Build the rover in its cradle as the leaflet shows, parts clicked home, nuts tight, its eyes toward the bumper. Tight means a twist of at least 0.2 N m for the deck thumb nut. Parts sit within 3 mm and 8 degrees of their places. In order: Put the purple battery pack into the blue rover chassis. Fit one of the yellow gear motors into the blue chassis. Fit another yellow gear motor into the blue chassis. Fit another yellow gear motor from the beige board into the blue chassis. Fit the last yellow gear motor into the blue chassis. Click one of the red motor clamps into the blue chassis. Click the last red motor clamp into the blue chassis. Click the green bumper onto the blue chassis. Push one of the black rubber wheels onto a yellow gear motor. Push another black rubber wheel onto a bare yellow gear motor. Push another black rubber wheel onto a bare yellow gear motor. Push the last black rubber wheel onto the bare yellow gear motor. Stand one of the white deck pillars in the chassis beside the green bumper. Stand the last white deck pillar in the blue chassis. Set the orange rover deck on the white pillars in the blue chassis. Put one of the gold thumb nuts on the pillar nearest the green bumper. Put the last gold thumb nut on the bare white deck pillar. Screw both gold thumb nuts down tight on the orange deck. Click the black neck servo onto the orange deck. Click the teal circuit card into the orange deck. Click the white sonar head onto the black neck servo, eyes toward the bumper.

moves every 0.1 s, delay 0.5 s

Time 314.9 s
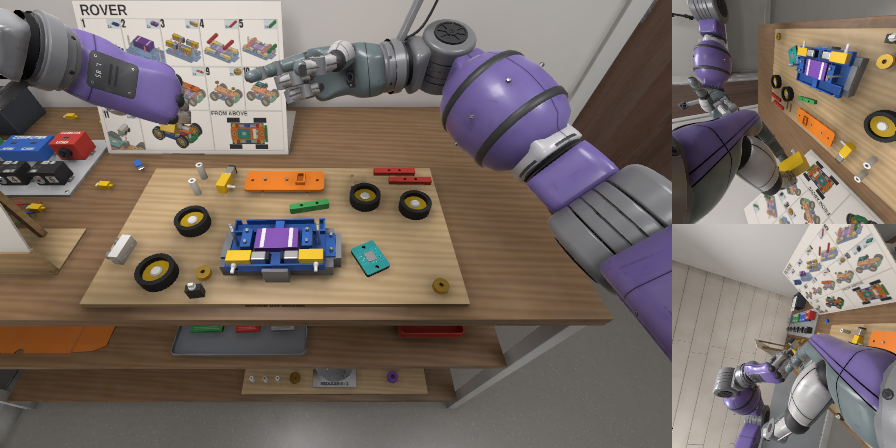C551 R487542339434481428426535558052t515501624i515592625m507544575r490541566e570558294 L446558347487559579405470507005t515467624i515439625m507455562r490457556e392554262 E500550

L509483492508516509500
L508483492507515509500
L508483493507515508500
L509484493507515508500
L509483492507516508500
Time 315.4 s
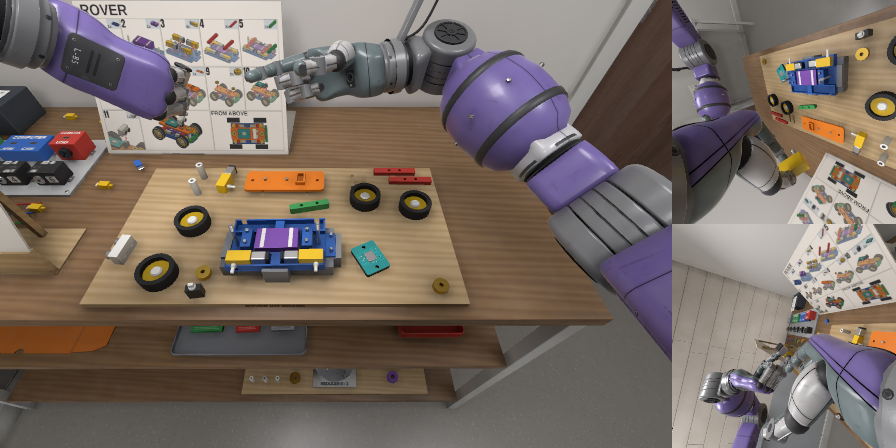C551 R487542339434481428426535558052t515501624i515592625m507544575r490541566e570558294 L451550343500548588415455525005t515467624i515439625m507455562r490457556e392552263 E500550

L509484492508516509500
L509487492508516508500
L511492491508516508500
L511496491508515508500
L512501490508515507500
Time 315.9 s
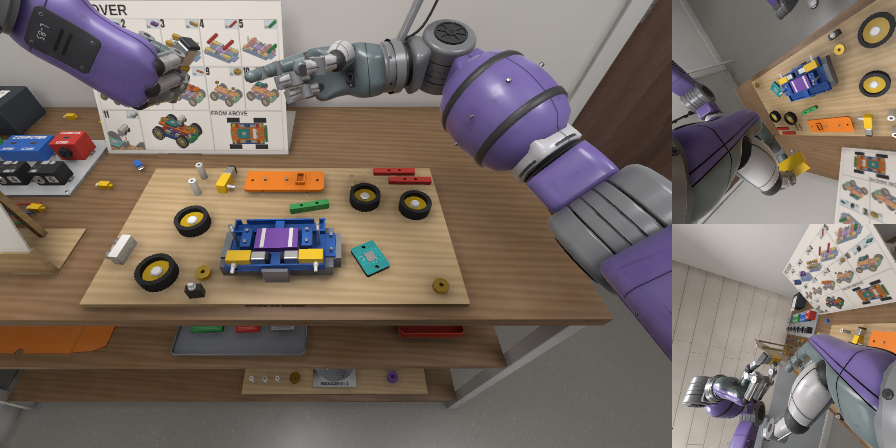C551 R487542339434481428426535558052t515501624i515592625m507544575r490541566e570558294 L457539339521536591435436541005t515467624i515439625m507455562r490457556e393548266 E500550

L513505490509515507500e498501497
L514507489509516507500
L514508488509516507500
L514508489509515506500
L515509492508514506500
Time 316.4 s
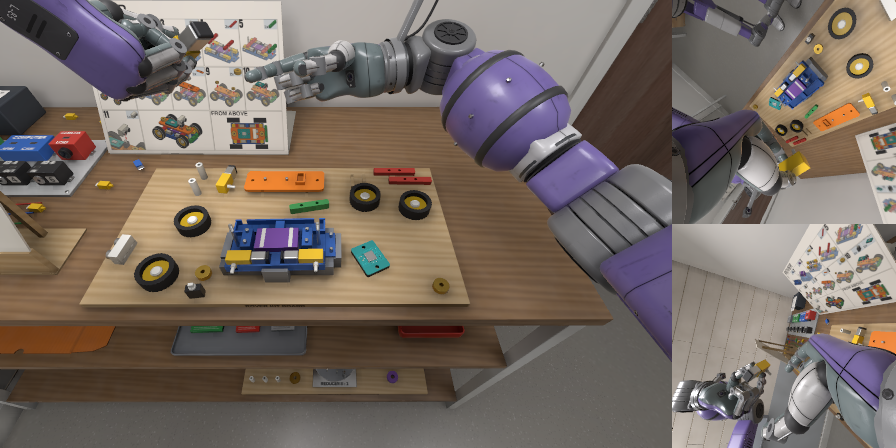C551 R487542339434481428426535558052t515501624i515592625m507544575r490541566e570558294 L463534334541528587458422546005t515467624i515439625m507455562r490457556e394546268 E500550

L516508500505510504500
L516507508503506502500
L510503509
L504501504
hold
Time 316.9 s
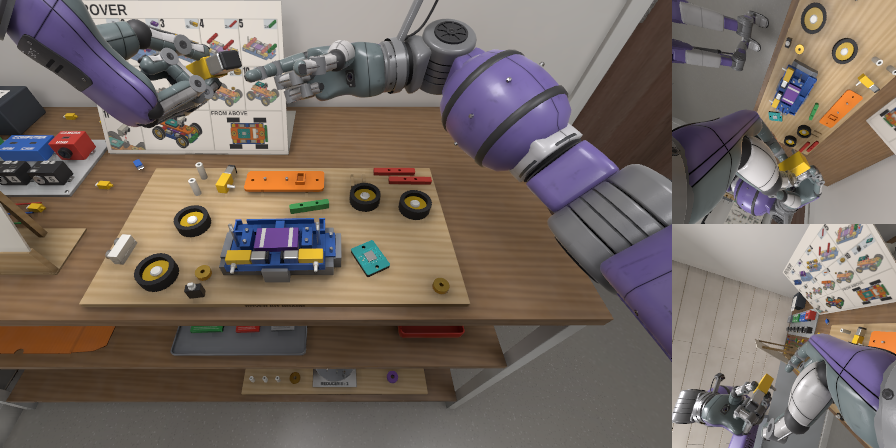C551 R487542339434481428426535558052t515501624i515592625m507544575r490541566e570558294 L471538328561521576480411540005t515467624i515439625m507455562r490457556e393548267 E500550

hold
R504496502504500496500 L496496503497495498500
R509492505509500492500 L493493506493490496500
R512490506513501488500 L491492508490487495500
R512493506514501487500 L492495508489486494500
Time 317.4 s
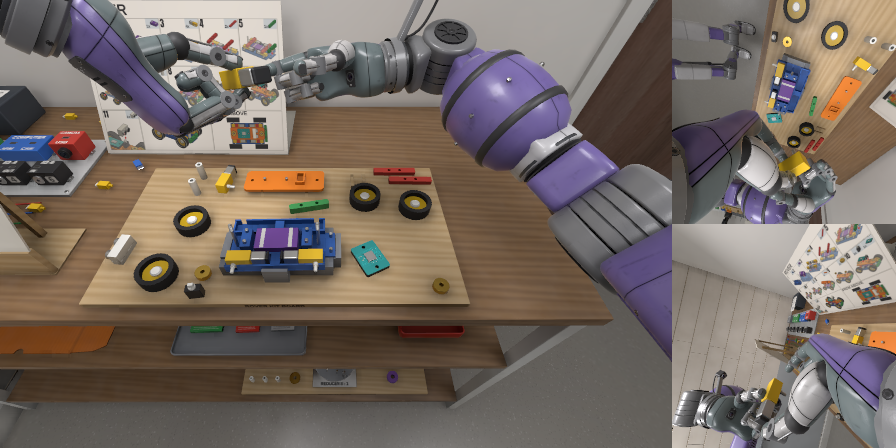C551 R487542339434481428426535558052t515501624i515592625m507544575r490541566e570558294 L476540330566520572486409538005t515467624i515439625m507455562r490457556e396550270 E500550

R511497505514500486500 L493501506489485493500
R509503504514500486500 L494507505490485494500
R508507504514500486500 L495512504490486494500
R507511503514500487500e508485500 L497515504489486494500
R506512503514501487500 L498517503489485493500
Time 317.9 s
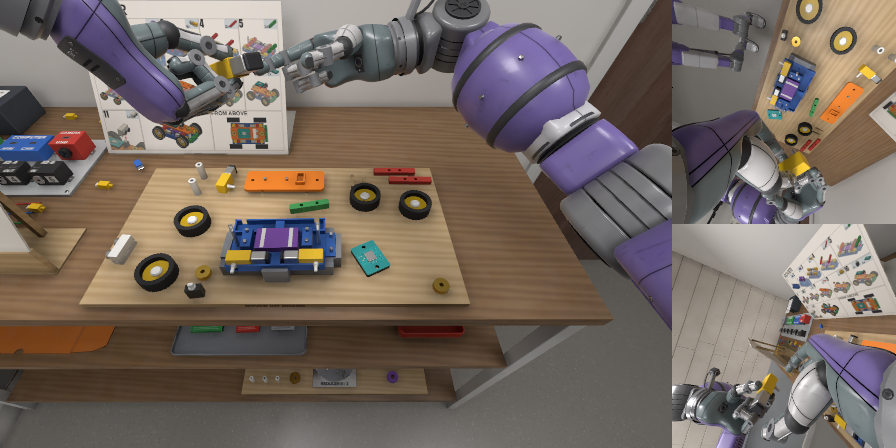C551 R490540341432499427431536563052t515501624i515592625m507544575r490541566e573550296 L473538333557524579475414545005t515467624i515439625m507455562r490457556e397548272 E500550

R507512503514501486500 L498518503489485493500
R507513503514500486500 L497518503489486494500
R506513503515500486500 L497518504489485494500
R506513502514500486500 L497518504490485494500
R506512502514500486500 L497518503490485494500
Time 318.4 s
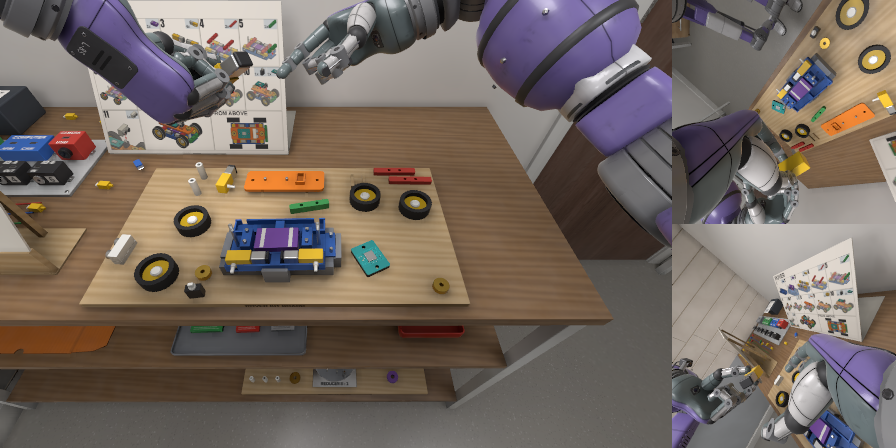C551 R495544343436533431440535572052t515501624i515592625m507544575r490541566e577541297 L470543336538535586453428551005t515467624i515439625m507455562r490457556e397550271 E500550

R506513502514501487500 L497517503489486493500
R506514502515501486500 L497517504489485493500
R506514502514500486500 L498517504489486494500
R506514502514500486500 L497518504489485494500
R505514502514500487500 L497518505489485493500t505472488i505527488
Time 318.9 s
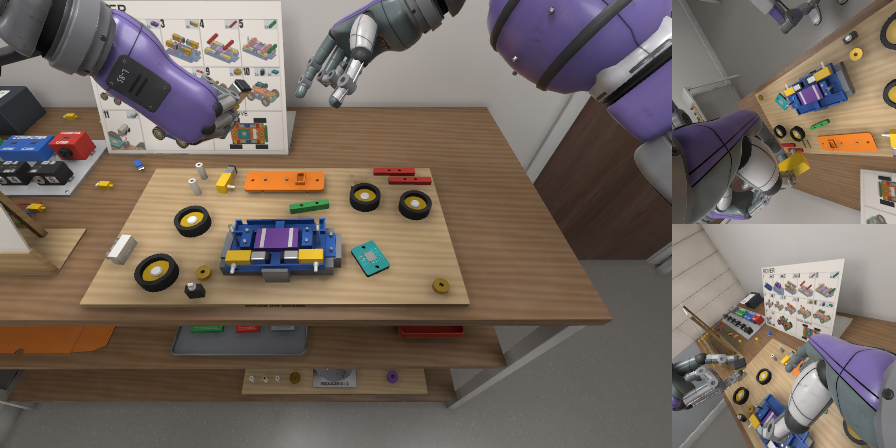C551 R499552345448564444449529581052t515501624i515592625m507544575r490541566e580537296 L468553337520548585432444547005t515467624i515439625m507455562r490457556e397554270 E500550

R506513502514500487500e507491497 L497517505490486493500
R506513502514500486500 L497516505490486494500
R507513502514501486500 L496517504489485494500
R507513502514501486500 L496518505489485494500
R508512503514500487500 L497518505490486494500
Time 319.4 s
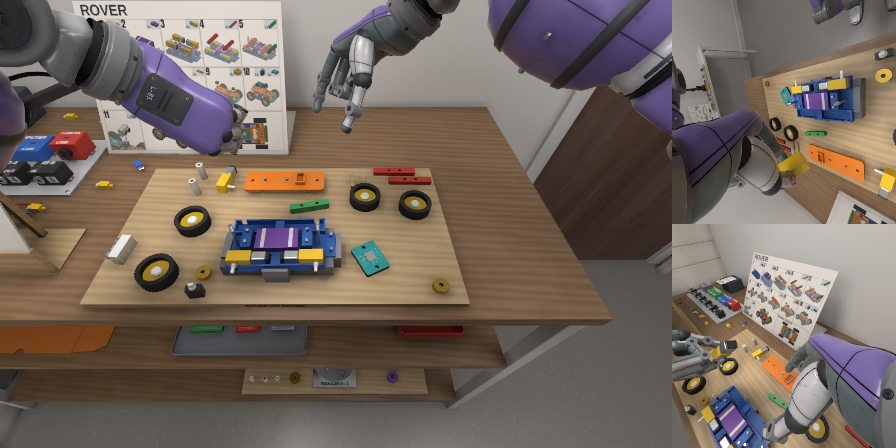C551 R502560347464585462455520587052t515501624i515592625m507544575r490541566e583534295 L466562339506562578416460538005t515467624i515439625m507455562r490457556e398556270 E500550

R507511502512500489500 L497518505490486494500
R506510502510500491500 L496518505489485493500
R503506501506500494500 L496517505489485493500
L496517505489485494500
L496517505490486494500
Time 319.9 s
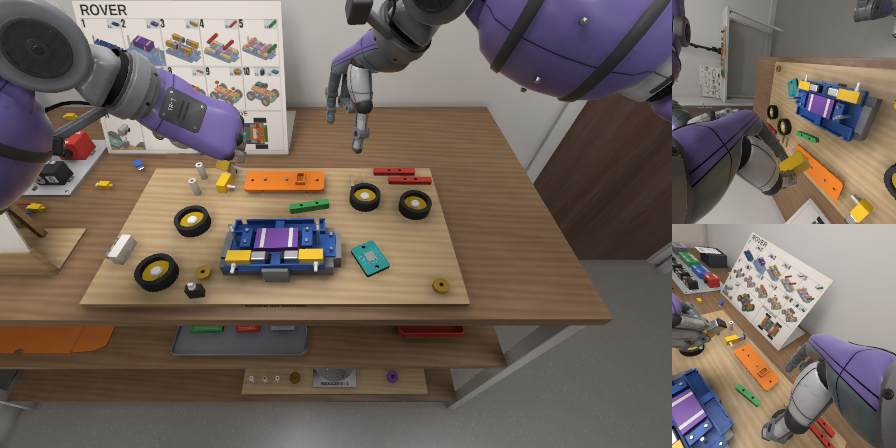C551 R507568349489599488459506591052t515501624i515592625m507544575r490541566e586531294 L463572341494577563404478518005t517467624i516439626m507455562r490457556e400561269 E500550

L495518505490486494500
L495518506490485494500
L495518506489485494500
L495517506489485493500
L494517507490485493500
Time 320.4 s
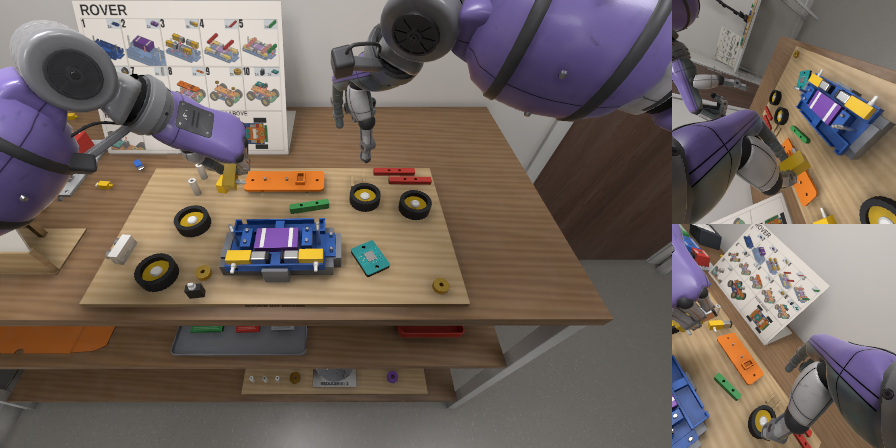C551 R509571350500600501459500591052t515501624i515592625m507544575r490541566e586531294 L461581343490588546401490497005t517467624i516439626m507455562r490457556e402564269 E500550

L493517507490485494500
L493518507489486494500
L493517507489486494500
L493518507490486494500
L495518505493489495500
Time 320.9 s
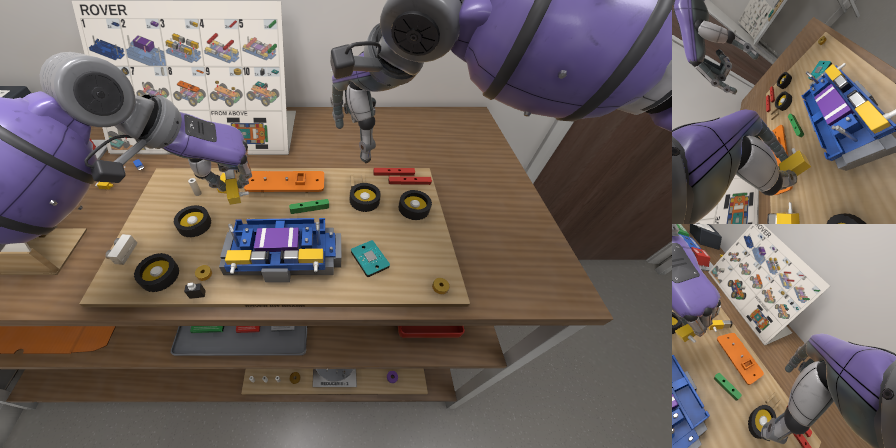C551 R509571350500600500459500591052t515501624i515592625m507544575r490541566e586531294 L459591345491596526404498471005t517467624i516439626m507455562r490457556e404567269 E500550

L497518503495493497500t503473488
L498512501
hold
hold
L500500500
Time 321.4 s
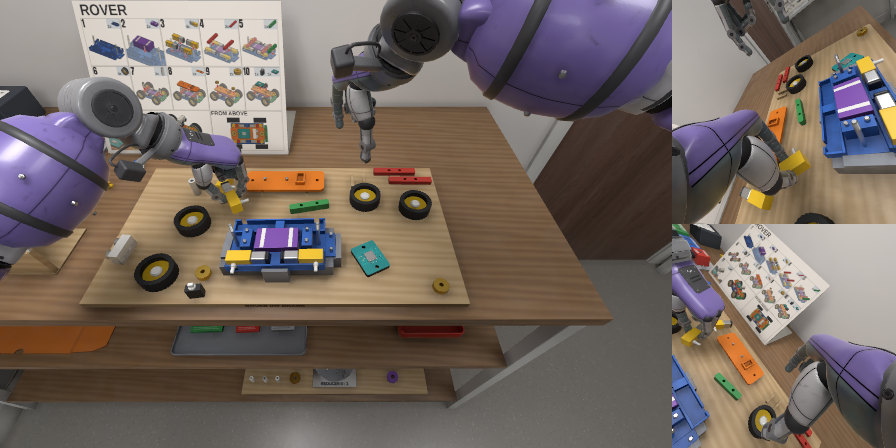C551 R509571350500600500459500591052t515501624i515592625m507544575r490541566e586531294 L455602348499600503416501446005t517467624i516439626m507455562r490457556e407571270 E500550

L500499500500499500500
L500492500500496500500
L500486500500493500500
L501489500501488500500
L501496500501484500500
L501501500501481500500
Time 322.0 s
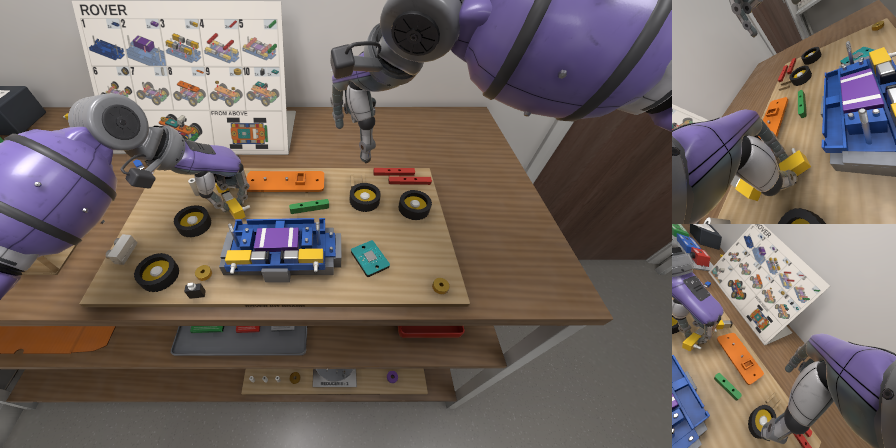C550 R509571350500600500459500591052t515501624i515592625m507544575r490541566e586531294 L455606349501600500418501442005t517467624i516439626m507455562r490457556e408572269 E500550

L501501501501481500500e496502493
L500501500501481500500
L500502500501482500500
L501507500501486500500
L501510500501491500500
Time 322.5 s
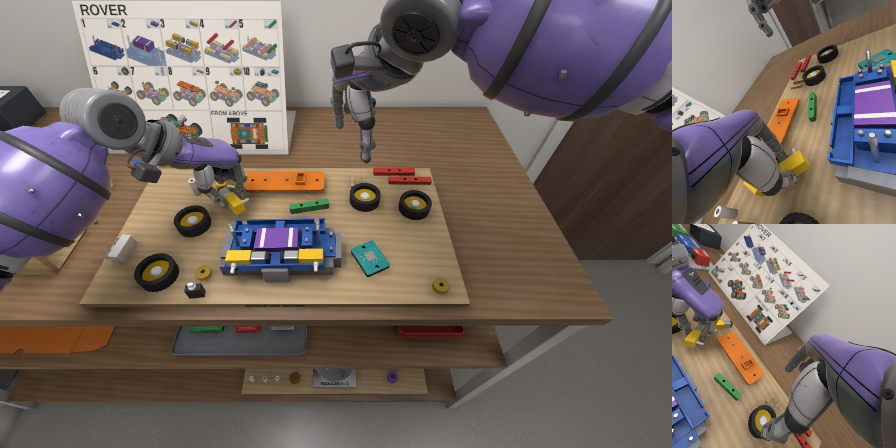C550 R509571350500600500459500591052t515501624i515592625m507544575r490541566e586531294 L455602349501600501429501430005t517467624i516439626m507455562r490457556e406571268 E500550

L500509500
hold
hold
hold
L500501500499500501500
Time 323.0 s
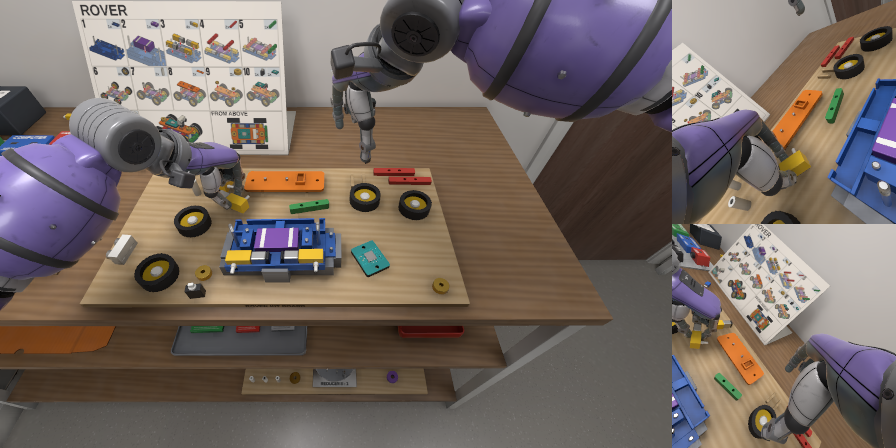C550 R509571350500600500459500591052t515501624i515592625m507544575r490541566e586531294 L455603349500600503455503411005t517467624i516439626m507455562r490457556e406574265 E500550

L500502500
L500503500
L500504500
L500503499499500500500
Lt502473489i504528487
L500500500
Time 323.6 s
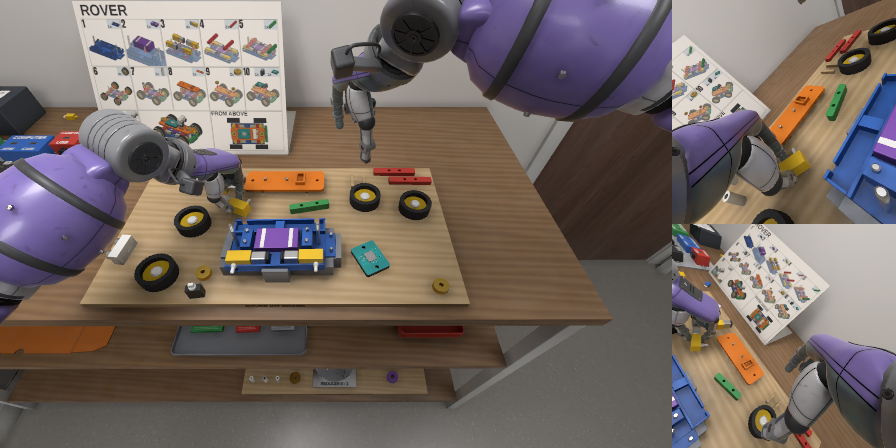C550 R509571350500600500459500591052t515501624i515592625m507544575r490541566e586531294 L455606349499600502458502409005t517467624i516439626m507455562r490457556e406575265 E500550

hold
hold
Lt502486496i501515495
Lt501500500i499500500
Lt501501500i500499500
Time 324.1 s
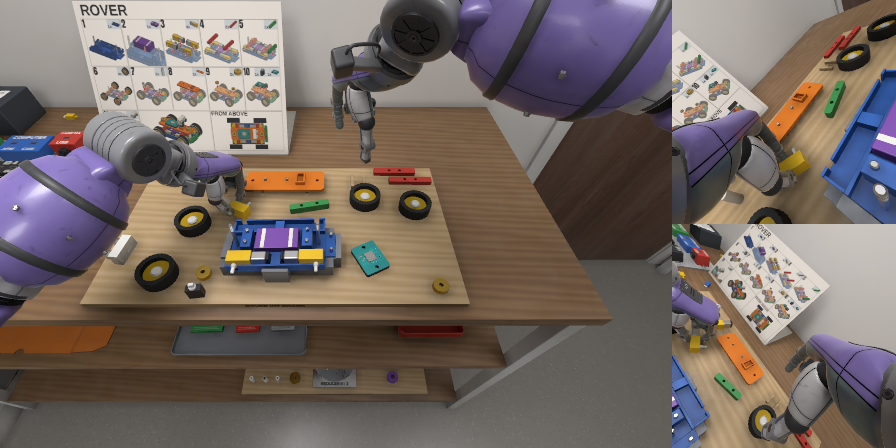C551 R509571350500600500459500591052t515501624i515592625m507544575r490541566e586531294 L455607349499600501458501409005t516467624i517439626m507455562r490457556e407575264 E500550

Lt500501500i500498500
L500500500t500501500i500498500
L500499500t500502500i500498500
L500498500t499506500i499495500m500501504r500501504
L500495500m500502507r500501505
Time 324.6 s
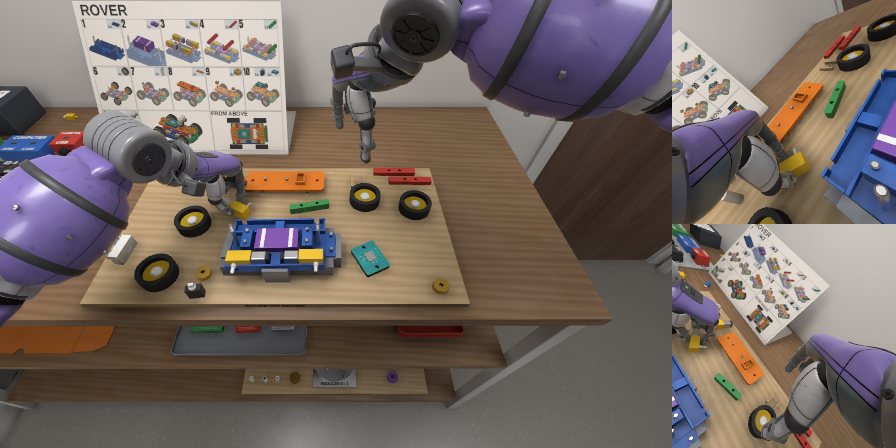C550 R509571350500600500459500591052t515501624i515592625m507544575r490541566e586531294 L455607349499600501458501409006t516468624i517439626m507455562r490457556e407575264 E500550

L500485500m500502508r500501505
L500476500t500501500i499499500m499500507r500501505
L500474500m499499505r500501505
L500477500m500500502r500501504
L500486500m500500502
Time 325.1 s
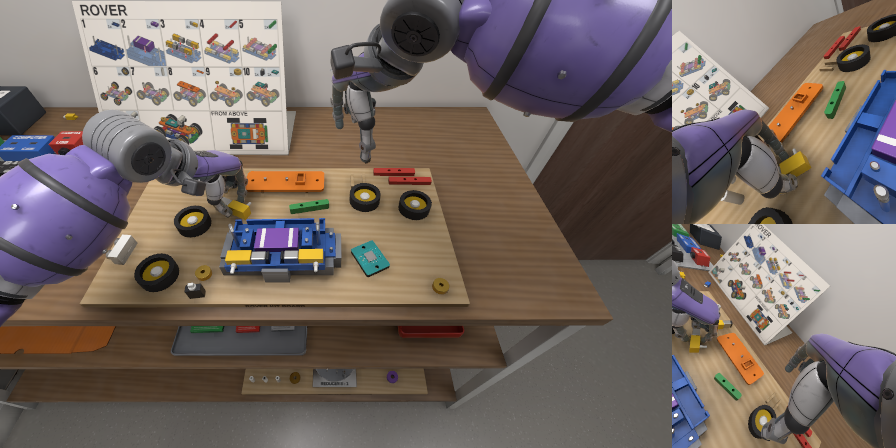C551 R509571350500600500459500591052t515501624i515592625m507544575r490541566e586531294 L455606349499600501458501409014t515474625i516433626m507456566r490458559e407575265 E500550

hold
hold
hold
B501502500
B503508500
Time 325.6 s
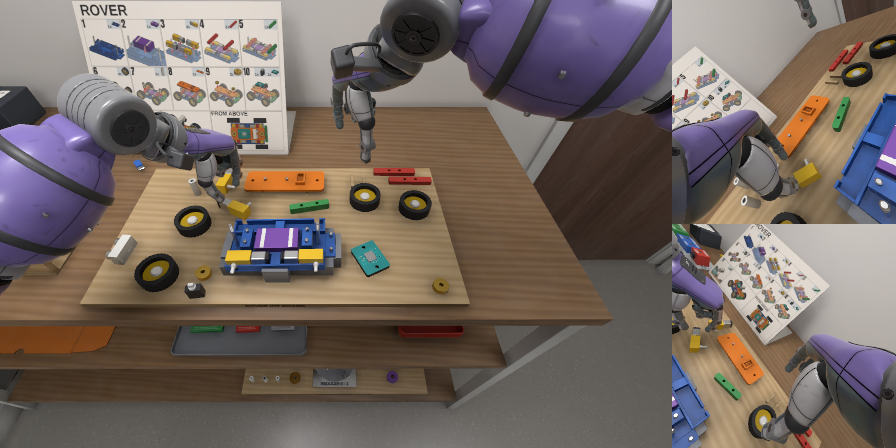C550 R509571350500600500459500591052t515501624i515592625m507544575r490541566e586531294 L455595349499600502458501409016t515475625i516431626m506457573r490459565e406571268 E500550

B507516501
B511524501
B514529501
B515532501
B515532501
B514529501
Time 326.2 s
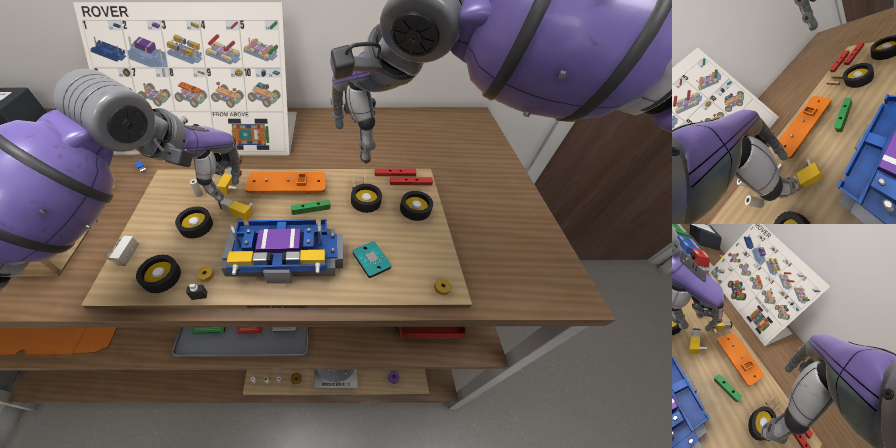C550 R509571351500600500459500591052t515501624i515592625m507544575r490541566e585531294 L455595349499600502458501409016t515475625i515431626m506457574r490459566e405571268 E500550

B511523501
B508515501
B503507500
hold
hold
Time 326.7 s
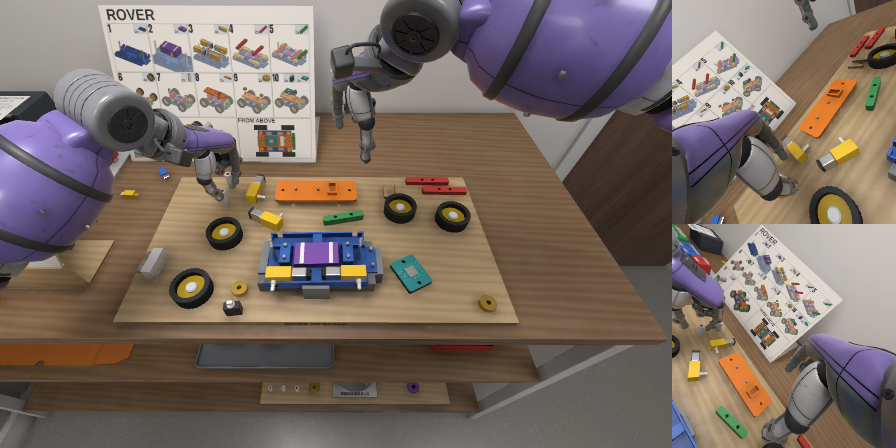C551 R509571350500600500459500591052t515501624i515592625m507544575r490541566e588531293 L455595349499600501458501409016t515475625i515431626m506457574r490459566e408571267 E500550

hold
hold
hold
hold
hold
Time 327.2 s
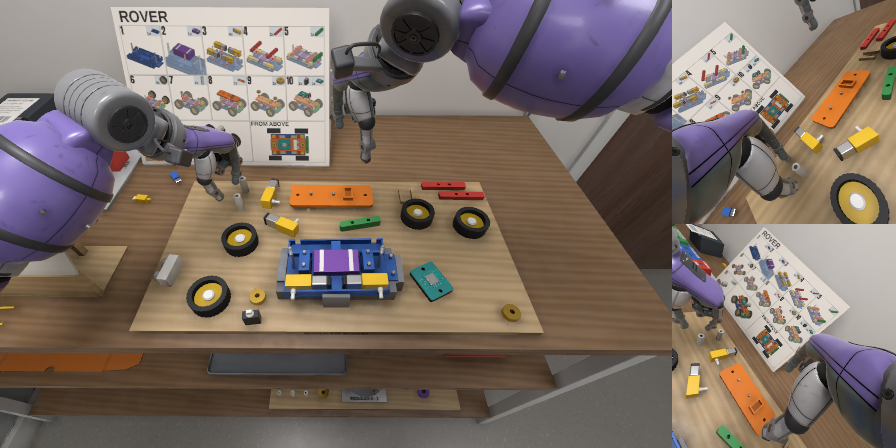C550 R509571350500600500459500591052t515501624i515592625m507544575r490541566e586531294 L455595349499600501458501409016t515475625i515431626m506457574r490459566e406571268 E500550

R499494499496500504500 L506497501500506500500t500501500i500499500
R499488499491500509500 L512494502500513500500
R499484498487500512500 L516492502500517500500
R498483498486499514500 L518491502500519500500
R498483498486499514500 L518491502499519500500i499500499
R499483498486500514500 L518491503499519500500
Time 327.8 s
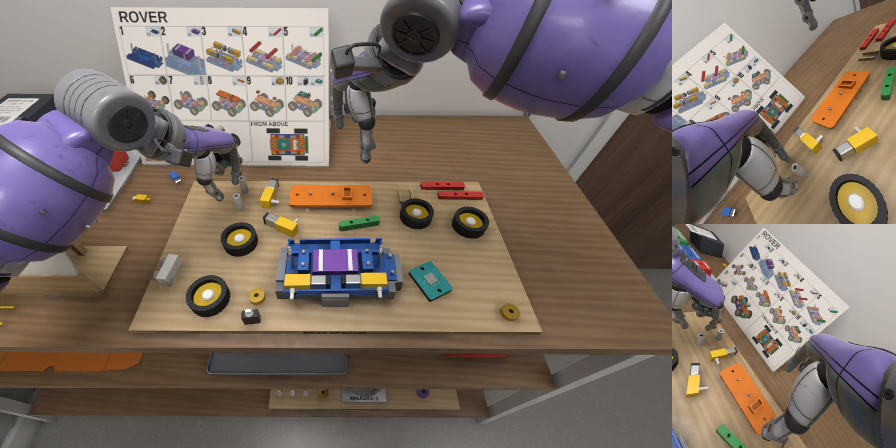C550 R509571350500600500459500591052t515501624i515592625m507544575r490541566e586531294 L455595349499600501458501409016t515475625i515431626m506457574r490459566e406571268 E500550

R499482498486500514500 L518492503500520500500
R498483498486500514500 L518493504500520500500
R498483499486500513500 L518495506500519500500
R499483499486500513500 L518497507500519500500
R499483499486499514500 L516500508499520500500
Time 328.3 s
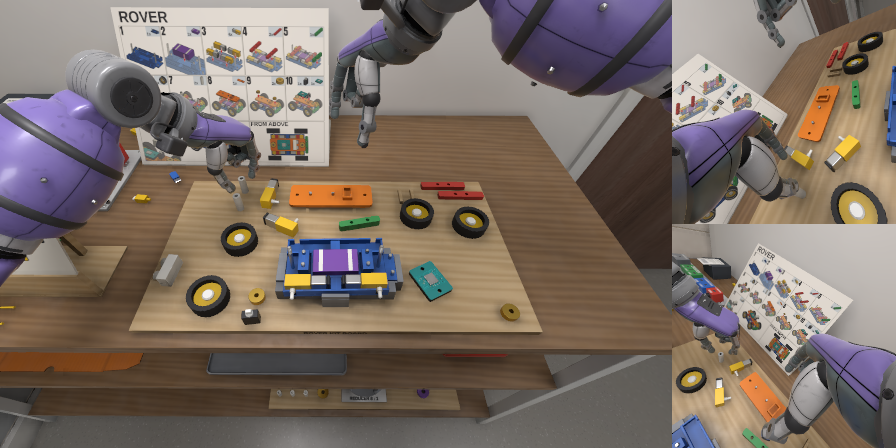C550 R507563348478595477457512590052t515501624i515592625m507544575r490541566e587531293 L464591350500600501431500427017t515476625i515431625m506457574r490459566e411568275 E500550

R499484498486499514500 L514502509499520500500
R499484498486500514500 L509505509500519500500
R499484498485500514500 L504507507500519500500
R498485498485500513500 L497509505500519500500
R497484498486499514500 L491511505500520500500
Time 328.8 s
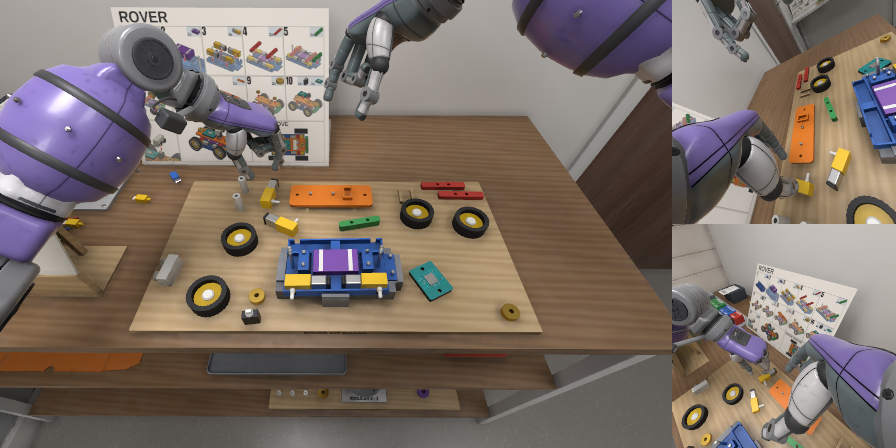C551 R506553347456578455453523585052t515501624i515592625m507544575r490541566e585534294 L473588353500600501410500456017t515476625i515431625m506457574r490459566e420564284 E500550

R498484498486499514500e495503502 L487513505500520500500
R498485498486500513500e496504501 L487514503500519500500
R498484498485500514500 L489516502500515500500
R498485497485500514500 L493517502500509500500
R498486497486500514500 L497512501500504501500
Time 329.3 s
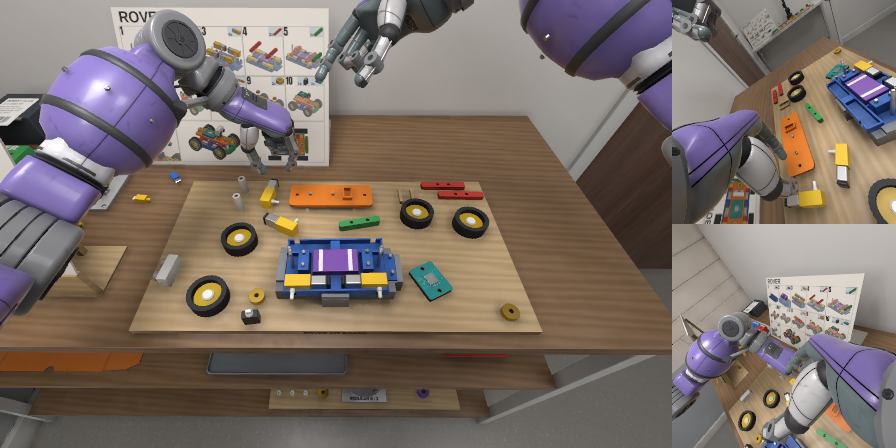C550 R504543345441550437445532577052t515501624i515592625m507544575r490541566e582537295 L475592356500600500400500490017t515476625i515431625m506457574r490459566e429559291 E500550

R497486497486500513500
R496490496486499513500 L499500500
R494493494486499514500 L499500500500500500500
R494501493488500512500
R494505493490500509500
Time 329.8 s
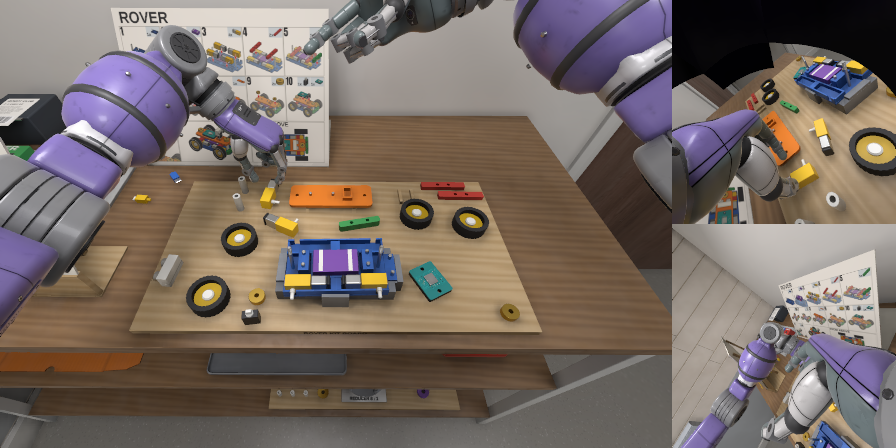C551 R503534343432517428436536568052t515501624i515592625m507544575r490541566e580541296 L470600358501600500401501516017t515476625i515431625m506457574r490459566e435555294 E500550

R497505496495500505500
R499502499498500502500
R500500500
hold
L500501500
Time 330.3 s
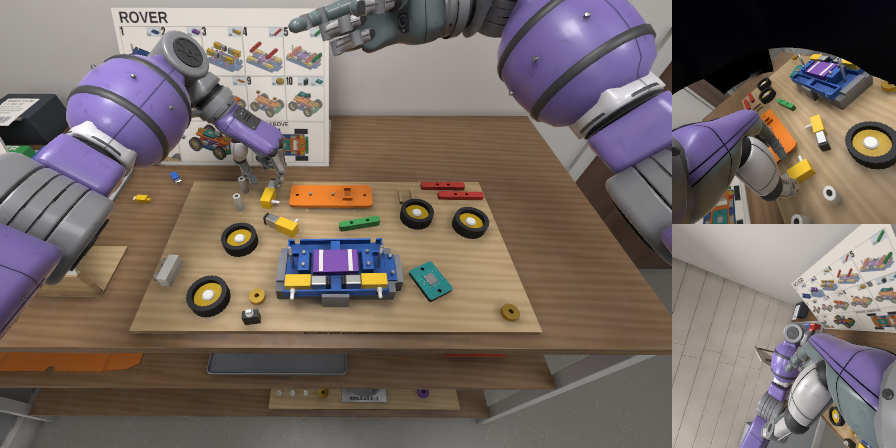C551 R501529340433485428428536559052t515501624i515592625m507544575r490541566e579551294 L470600358500600500401500516017t515476625i515431625m506457574r490459566e435555294 E500550

L500508500
L501514500t500497500i500502500
L501517500t500495500i500504500
L500515500t500495500
L500510499t500495500i500504500
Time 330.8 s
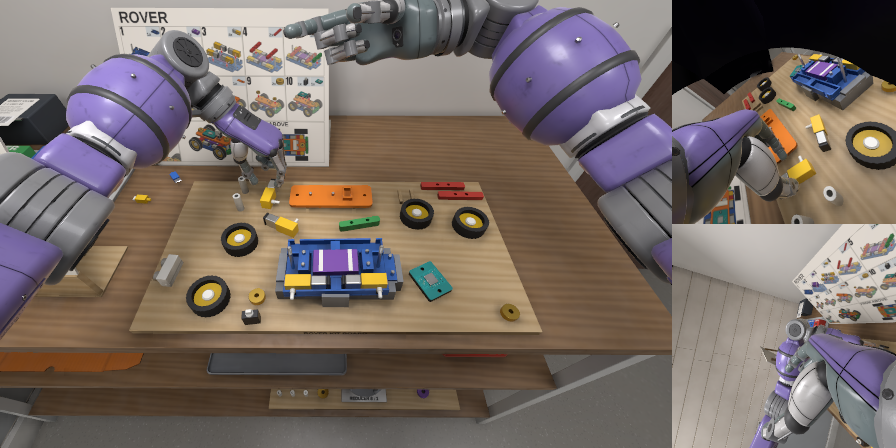C551 R500530340433480428427536558052t515501624i515592625m507544575r490541566e579552294 L470600358500600500401500516017t515476625i515431625m506457574r490459566e435555294 E500550

L500503500t500496500i500504500
Lt500496500i500504500
Lt499495500i500504500
Lt500499500i500501500
Lt501489496i502511496m500500499r500500499
